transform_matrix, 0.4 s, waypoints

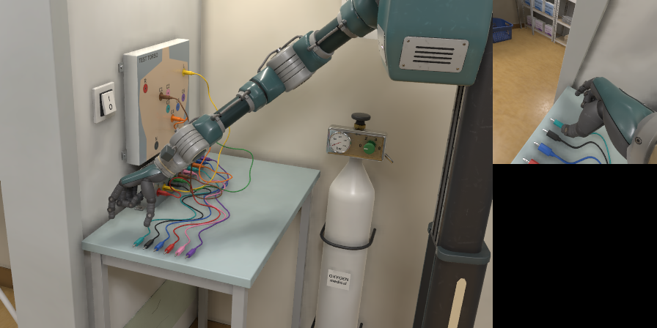R 623 -68 58, 10 33 -94, 99 -7 9, 48, tips 15 4 124, 15 90 125, 6 44 74, -10 40 66, -21 39 59. Base. Camera 222 1074 656, 11 -93 -36, -99 -13 4
matrix: 0.036 0.994 0.104 0.623 0.941 -0.069 0.331 -0.068 0.336 0.086 -0.938 0.058; gripper: 0.048; thumb: 0.015 0.004 0.124; index: 0.015 0.090 0.125; middle: 0.006 0.044 0.074; ring: -0.010 0.040 0.066; little: -0.021 0.039 0.059
base: 0.000 0.000 0.000

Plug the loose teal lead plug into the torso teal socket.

matrix: 0.036 0.994 0.106 0.623 0.941 -0.070 0.331 -0.070 0.336 0.088 -0.938 0.030; thumb: 0.016 0.004 0.124; middle: 0.006 0.044 0.075; little: -0.021 0.039 0.060
base: 0.000 0.000 0.001
